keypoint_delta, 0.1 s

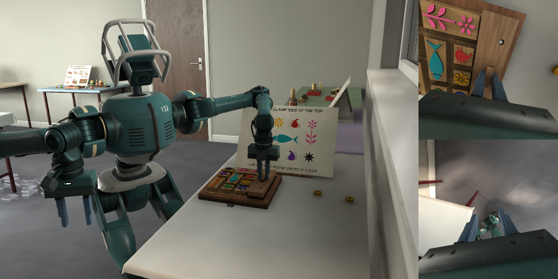R -339 412 745, -1 100 0, -99 -1 -12, 46. L 183 513 1206, 0 100 0, 92 0 -38, 15. Base. Camera 580, -1 29 96, 100 4 0

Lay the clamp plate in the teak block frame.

L500505499486499507514499495 B500500500
